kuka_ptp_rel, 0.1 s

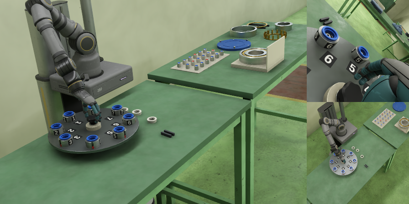R joints 108 37 60 126 -16 9 -39, 358 -259 95, 0 0 -100, 99 -13 0, 59, tips 12 4 104, 20 75 105, 6 75 105. Torso joints 592. Base. Camera 1504 -1183 783, -61 68 -41, 77 63 -9

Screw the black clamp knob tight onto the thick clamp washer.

PTP_REL {A1 2.31, A2 -1.02, A3 2.54, A4 0.23, A5 0.67, A6 1.49, A7 -0.05}
GRIP(76.5)
SET_thumb({thumb_x -0.4, thumb_y -3.0, thumb_z -0.2})
SET_index({index_x 0.0, index_y 3.0, index_z 0.1})
SET_middle({middle_x 0.0, middle_y 3.2, middle_z 0.1})
